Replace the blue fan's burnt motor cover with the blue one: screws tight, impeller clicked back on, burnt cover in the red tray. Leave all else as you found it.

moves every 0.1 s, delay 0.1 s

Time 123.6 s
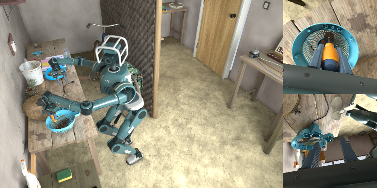C538 R323781642541576449581496559046e347768721 L326797549498600495403499525029e399754531

L504509500500444498500
L504509501500444498500e499503502
L503508501500444498500e499501502
L503508502501444498500
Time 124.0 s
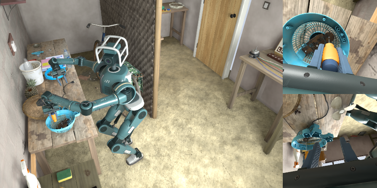C538 R323781642541576449581496559046e346769721 L327797549501600496415499448029e398755532

L502508502501444498500
L502508503500444498500
L501508503500444498500
L500508503501444498500e500505500
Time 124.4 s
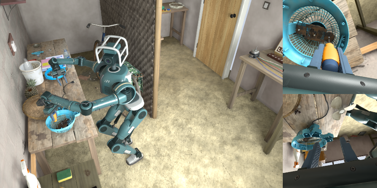C538 R323781641541576449581496559046e347768721 L328797550504600499478500403029e398756533

L500508502501444498500e500505499
L499508503500444498500e501506498
L499508502500444498500e501506498
L498508501501444498500e502505498
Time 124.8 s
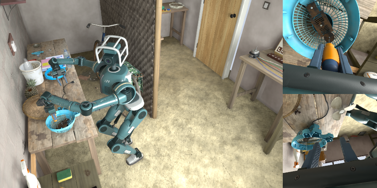C538 R323781642541576449581496559046e347768721 L328797552503600502554500416029e398756533

L498508501501444499500
L497508501500444498500
L497508500501444498500
L497508499501444498500
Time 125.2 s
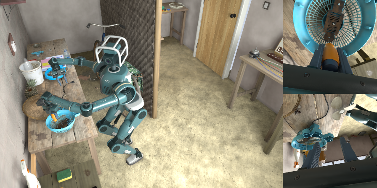C538 R323781642541576449581496559046e346769721 L326797552500600504598501480029e398757532

L498508498501444499500
L498508498500444499500e502505497
L498508498500448498500e501502499
L498506498501466498500
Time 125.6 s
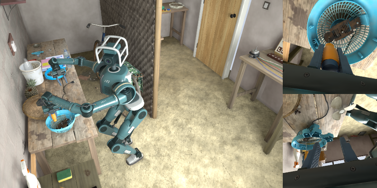C538 R323781642541576449581496559046e346769721 L325797552496600504582501557029e398759532

L499503499
L500499499500496499500
L500495500500502500500
L501494501500522500500
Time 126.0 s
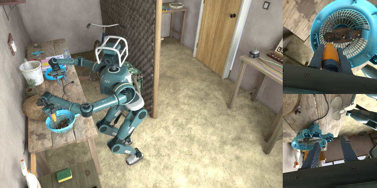C538 R323781641541576449581496559046e346769721 L325797551496600503562500578029e398759532

L502497503500542500500
L502500502500552501500
L503500501500553501500e500497501
L504500500500554501500
